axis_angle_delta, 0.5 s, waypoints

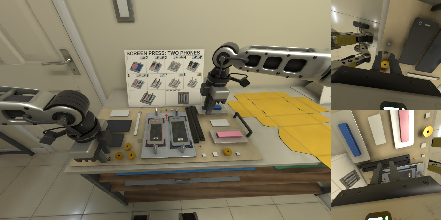R 463 -187 928, 0 0 -100, -100 -1 0, 20. L 308 196 868, 0 0 -100, 100 0 0, 21. Base. Camera 124 -3 1230, 75 -2 -66, -3 -100 0

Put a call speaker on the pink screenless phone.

right position: 0.0 0.0 0.0; rotation: -0.09 -0.15 -0.99 0.1
left position: 0.0 -0.5 -2.0; rotation: -0.02 0.00 1.00 0.5
base: 0.0 0.0 0.0
